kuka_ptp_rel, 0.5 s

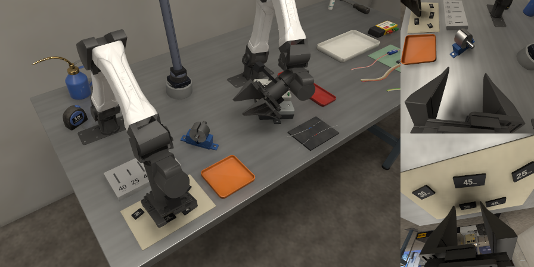R joints 2 23 101 36 90 0, 463 -287 16, 34 1 -94, -3 100 0, 53. L joints 16 5 127 43 39 92, 286 69 105, -16 -77 -62, -97 25 -6, 75. Camera 870 -440 731, -61 37 -70, 52 85 1

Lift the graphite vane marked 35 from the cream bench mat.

R: PTP_REL {A1 0.18, A2 0.03, A3 0.01, A4 -0.41, A5 -0.01, A6 -0.03}
R: GRIP(30.8)
